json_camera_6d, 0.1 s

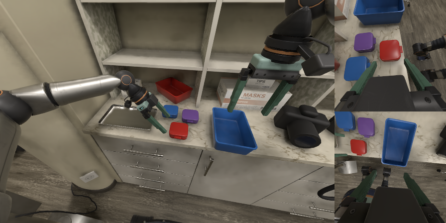R 224 -7 335, 0 75 66, 99 10 -12, 80. L -7 46 514, 60 66 45, -17 65 -74, 80. Camera 433, 0 -75 -66
{"right": {"position": [0.224, -0.007, 0.335], "rotation": [0.155, -0.655, 0.739, 0.988, 0.103, -0.116], "gripper": 0.080}, "left": {"position": [-0.007, 0.046, 0.514], "rotation": [0.780, -0.369, -0.505, -0.169, 0.653, -0.738], "gripper": 0.080}}

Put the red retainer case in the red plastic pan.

{"right": {"position": [0.224, -0.007, 0.335], "rotation": [0.155, -0.655, 0.739, 0.988, 0.103, -0.115], "gripper": 0.080}, "left": {"position": [0.003, 0.055, 0.521], "rotation": [0.781, -0.369, -0.505, -0.169, 0.652, -0.739], "gripper": 0.080}}
